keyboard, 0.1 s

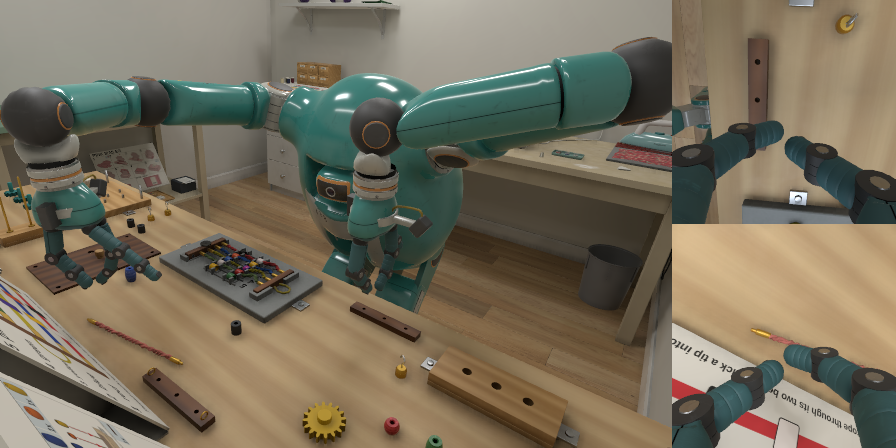R -347 346 528, 8 100 1, 100 -8 -4, 48, tips 0 -9 145, 12 8 147, -12 104 128. L 67 340 540, 4 100 6, -61 7 -79, 48, tips 0 9 145, 12 -9 146, -12 -103 128. Base. Camera 434, 2 42 91, 100 -4 0

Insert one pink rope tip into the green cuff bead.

R> a2 f1 s1 q1 x1
